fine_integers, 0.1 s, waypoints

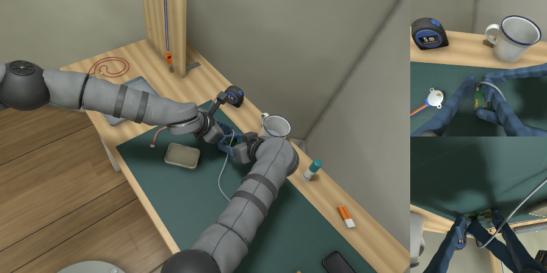R 752 -120 803, 29 65 -71, -91 41 0, 53. L 771 -99 812, 67 -22 -71, -32 -95 0, 14. Camera 304 -325 1496, 48 33 -81, 64 -76 7
75164,-12015,80250,-13165,20348,5448,5293,77132,-9929,81182,27606,-4581,11399,1400

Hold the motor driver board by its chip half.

75123,-11968,80045,-13161,20389,5486,5097,75076,-9050,83182,27567,-4705,11374,1400
